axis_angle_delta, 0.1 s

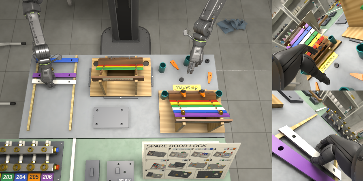R 561 -378 24, 0 0 -100, 100 0 0, 21, tips 13 19 106, 17 52 105, 3 53 105, -8 34 56, -17 33 50. L 513 371 152, 10 0 -100, -98 20 -10, 81, tips 13 11 103, 20 -89 104, 6 -90 105, -8 -33 56, -18 -33 50. Base. Camera 1049 79 1246, -34 1 -94, 1 100 0

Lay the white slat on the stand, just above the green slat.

right position: -0.1 0.0 1.4; rotation: -0.41 -0.67 -0.61 0.4; gripper: 0.6; thumb: 0.1 0.7 -0.1; index: 0.0 -0.7 -0.2; middle: 0.0 -0.2 0.0; ring: 0.0 0.0 0.0; little: 0.0 0.0 0.0
left position: 0.0 0.0 0.0; thumb: 0.0 0.0 0.0; index: 0.0 0.0 0.0; ring: 0.0 0.0 0.0; little: 0.0 0.0 0.0
base: 0.0 0.0 0.0
